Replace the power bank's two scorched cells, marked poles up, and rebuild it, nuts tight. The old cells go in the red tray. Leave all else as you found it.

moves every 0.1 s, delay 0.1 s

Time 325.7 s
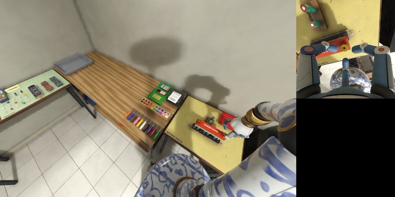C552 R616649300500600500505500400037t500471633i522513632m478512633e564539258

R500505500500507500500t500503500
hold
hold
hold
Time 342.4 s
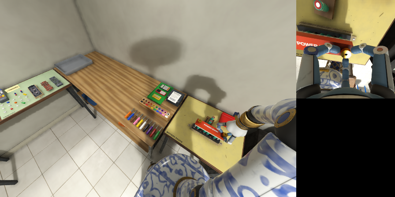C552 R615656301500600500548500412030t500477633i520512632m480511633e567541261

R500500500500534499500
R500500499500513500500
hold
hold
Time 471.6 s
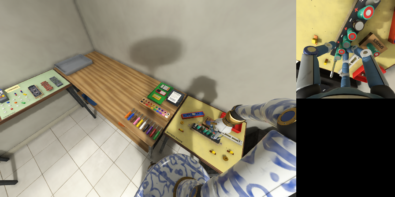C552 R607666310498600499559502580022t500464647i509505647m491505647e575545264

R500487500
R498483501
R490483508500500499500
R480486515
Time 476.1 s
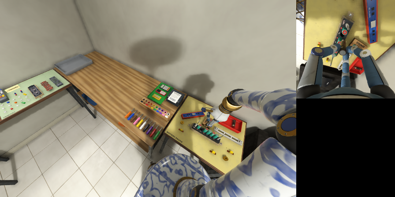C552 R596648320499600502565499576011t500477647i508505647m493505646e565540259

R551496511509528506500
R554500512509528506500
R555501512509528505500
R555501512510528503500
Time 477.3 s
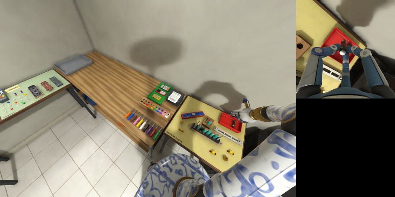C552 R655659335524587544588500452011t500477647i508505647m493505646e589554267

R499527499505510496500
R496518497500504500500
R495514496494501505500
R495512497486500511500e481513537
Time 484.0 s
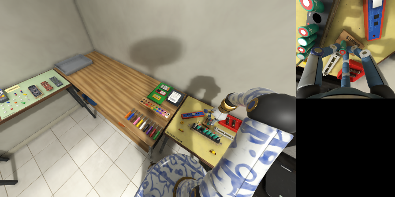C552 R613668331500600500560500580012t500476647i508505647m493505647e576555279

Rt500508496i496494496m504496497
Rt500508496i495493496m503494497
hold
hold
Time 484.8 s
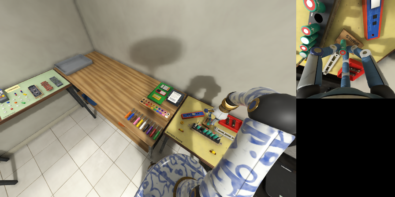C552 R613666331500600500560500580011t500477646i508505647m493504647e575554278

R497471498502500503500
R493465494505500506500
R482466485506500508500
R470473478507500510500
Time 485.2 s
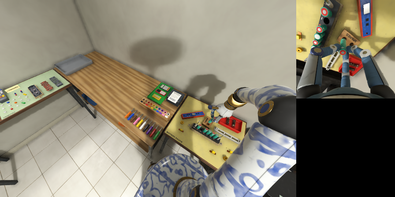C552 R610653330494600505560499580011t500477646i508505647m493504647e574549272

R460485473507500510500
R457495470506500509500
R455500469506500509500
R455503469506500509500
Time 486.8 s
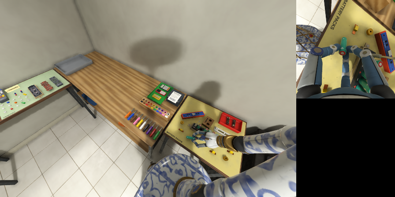C552 R577673302451579537560500580011t500477646i508505647m493504647e586547257

R505512496490500487500
R503511497488500484500t500501501i499499500m501499499
R502508499489500485500i499498500m502499498
R501506500492500489500t500503501i499497501
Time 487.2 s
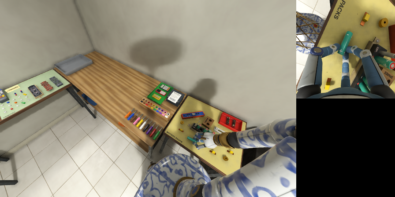C552 R579678300467591525560500580013t500475647i507505647m492505647e581546260

R501503500496500494500t500507499i498496500m504497497
R500501500498500497500t500509497i498495500m504496497
Rt500511495i498494498m505494497
hold
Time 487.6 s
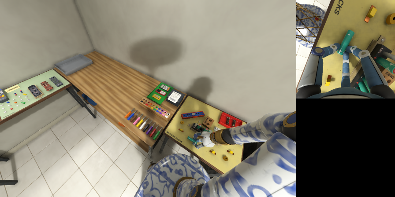C552 R580679299474595520560500580012t500475648i507505648m493505647e576545263

Rt500488500i502500498m500500499
Rt500478499i506501498
Rt500479498i509503499m499501500
Ri502501500m499500501
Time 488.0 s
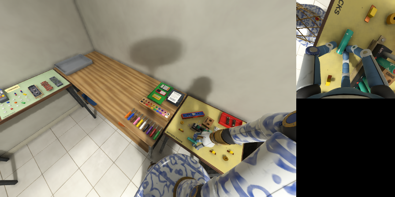C552 R580679299474595519560500580023t500461647i510505646m493505646e576545263

Rt500503500i498500500
Rt500508500i496499500
Rt500509501i497499500
hold
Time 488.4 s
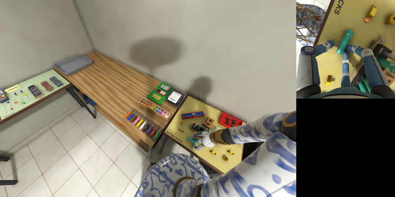C552 R580679299474595519560500580026t500459646i510506646m492505647e576545263

hold
Rt500501500i499500500m499500500
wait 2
R501499501
R501498502
R501495502
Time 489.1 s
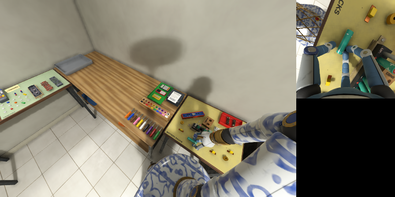C552 R580679300474595519560500580021t500464647i509505646m491505647e576545263

R500492501500500499500
R498490502496500493500
R495490503491500486500
R489493508487500480500
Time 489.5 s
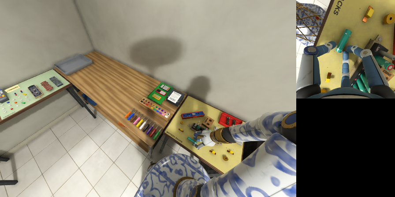C552 R580677300476595519560500580022t500464647i509505646m491505647e571543262

R485496513486500476500e444499519
R484498515487500476500e444505522
R486499514489500479500
R490500510491500484500
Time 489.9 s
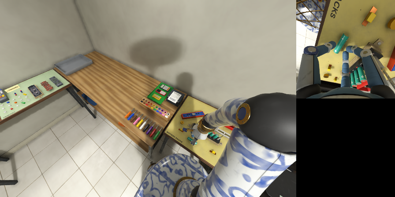C552 R575674303508600499559496581022t500464647i508505646m491505647e550542268

R493500507494500488500
R496500503496500493500
R498500501
R500500500500500499500
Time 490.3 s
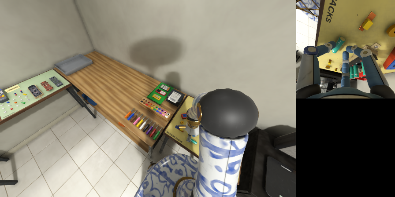C552 R573674306526596490558493581022t500464647i508505646m491505647e536546274

hold
hold
hold
R500504497500502500500
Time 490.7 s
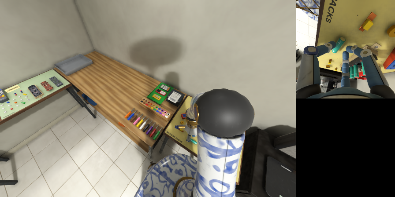C552 R572674306527596489558493581022t500464647i508505646m491505647e535546274

R501507494
R501509495500502500500
R500508497
R499505499
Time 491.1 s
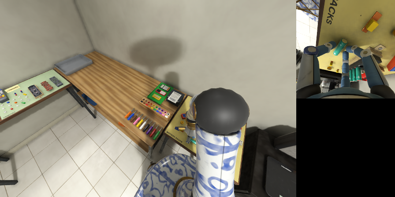C552 R573677304526596489560493580022t500464647i508505646m491505647e535547276

hold
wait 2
R500501500
hold
R500502499
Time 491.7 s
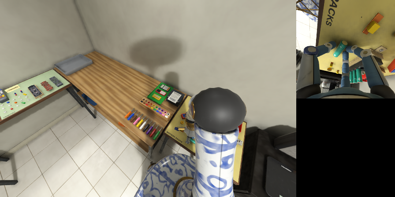C552 R572678304526596489560493580022t500464647i508505646m491505647e535548277

R500502499
R500502500
R500502500
R500500500t500501500
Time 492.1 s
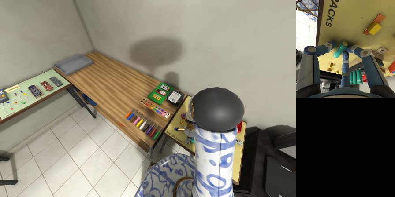C552 R572679304526596489560493580022t500464647i508505646m491505647e535548278

Rt500501499
Rt500502499
Rt500501500
Rt500499500
Rt500499501
hold
R500499500
R500498500
hold
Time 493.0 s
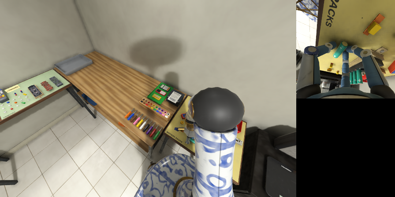C552 R572679304526596489560493580021t500465647i508505646m491505647e535548277

hold
hold
Rt500513500i498499500m502499500
hold
hold
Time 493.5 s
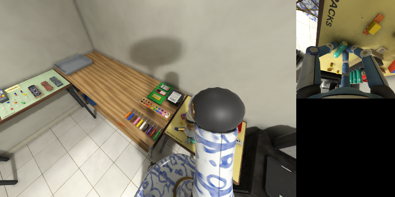C552 R572679304526596489560493580019t500467647i508505646m491505647e535548277

Rt500506499
Rt500507498i498497499m502498499
Rt500509497i498495499
Rt500510496i497494498m503496498
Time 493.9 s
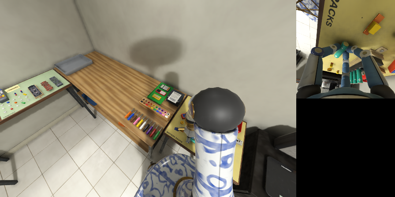C552 R572679304526596489560493580012t500476647i508506647m493505647e535548277

Rt500510495i497492497m503495497
Ri496490496m503494497
hold
hold
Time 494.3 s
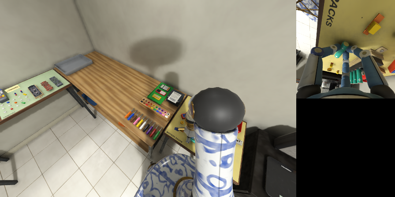C552 R572679304526596489560493580011t500477646i508506648m493505647e535548277

R501495500501499503500
R501491500504499506500
R502488499509500512500
R502487499514500518500
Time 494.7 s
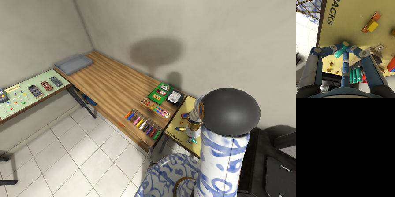C552 R572676304520598493560494580011t500477646i508505648m493505646e538546274

R504486499517499522500e553483463
R504486499518498524500e549489465
R504488498519499526500e546496472
R505491498520500527500e545503481
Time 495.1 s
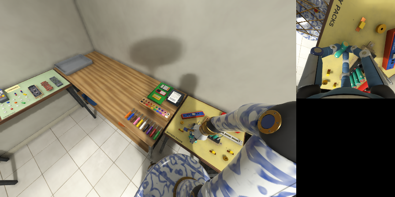C552 R572671305489598516561494579011t500477646i508505648m493504646e558539261

R505492499521500527500e546509490
R504494499522500527500
R504497499521500526500
R504500498521500526500
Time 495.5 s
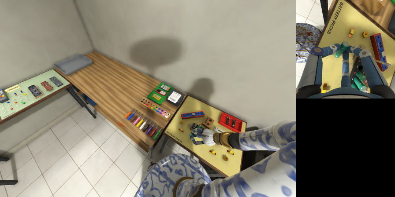C552 R573668305455579542563495578011t500477646i508505648m493504646e577542256

R503502498519501525500
R502504498517501523500
R501505499514500518500
R500505499511500514500
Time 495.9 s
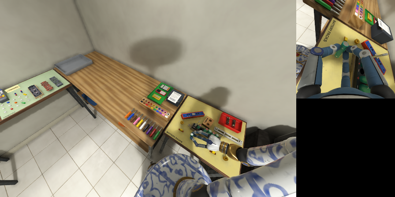C552 R574668305433546559565497576011t500477646i508505648m493504646e600557256

R500503499507500510500
R500502499505500506500
R500501500503500503500
hold
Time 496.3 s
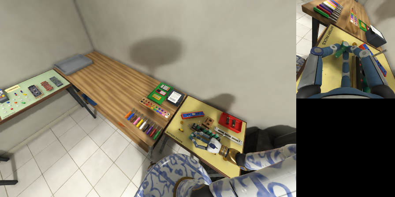C552 R574669304428531562565497576011t500477646i508505648m493504646e611568255

hold
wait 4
R500501500499500500500
R500504500497500501500
R500505500496500501500
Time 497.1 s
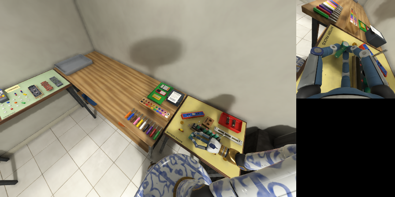C552 R574669305428531562565499576011t500477646i508505648m493504646e612569256

R500505500496500501500
R500504500497500500500
R500504500
R500503500
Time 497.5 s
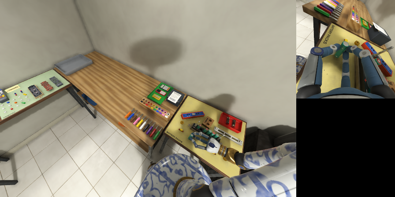C552 R574671304428533561565503576011t500477646i508505648m493504646e612570257

R500499500
hold
hold
hold
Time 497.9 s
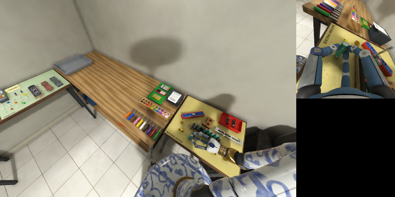C552 R574671305428534561565503576011t500477646i508505648m494504646e611569257

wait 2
Rt500488500i502501500m494504500
Rt500478499i504502500m490506499
Rt500479498i505503500m490507499
Rt500490499i503502500m496503500
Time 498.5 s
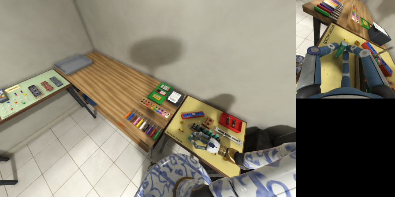C552 R574671305428534561565503576022t500466646i509505647m490506646e611569257

Rt500504501i500501500m501499501
Rt500508502m503497502
Rt500507501m503497501
Ri500500499
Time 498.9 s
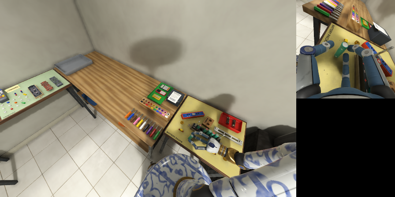C552 R574671305428534561565503576030t500461646i512507647m486509646e611569257

hold
hold
R501499502497500497500
R502497503493500493500
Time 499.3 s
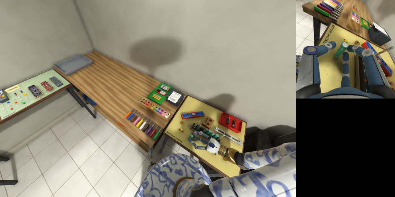C552 R574671305428534560565503576026t500464646i511507646m488507647e611569257

R500495503488500486500
R498495503483499479500
R496496504479499475500
R496496504478499474500
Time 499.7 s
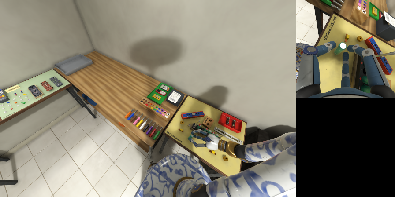C552 R574670306439561551565502576026t500464646i511507646m488507647e599557259

R496496503477499473500
R496496504477499473500
R496496505478500473500
R496496505480500475500
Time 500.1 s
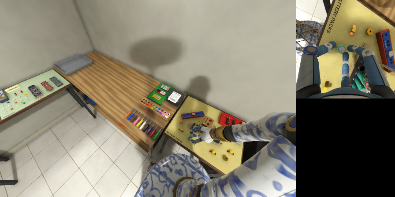C552 R573670306468591525565502576026t500464646i511507646m488507647e572542260

R497497505484500479500
R497499504487500484500
R498500502490500489500
R499500501493500492500
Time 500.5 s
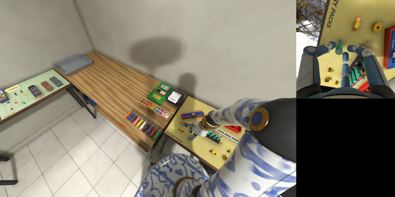C552 R572669307494600504565500576026t500464646i511507646m488507647e555540263

hold
hold
hold
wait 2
R500500497
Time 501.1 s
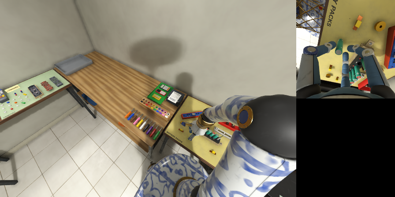C552 R572669307500600500565500576026t500464646i511507646m488507647e551540265

R499500495
R499500494
R499500495
R500500496
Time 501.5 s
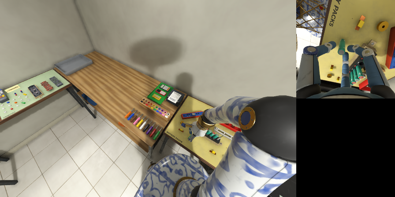C552 R572670306500600500565500576026t500464646i511507646m488507647e551540264

hold
R500499500
hold
Rt500510500i495497500m505497500
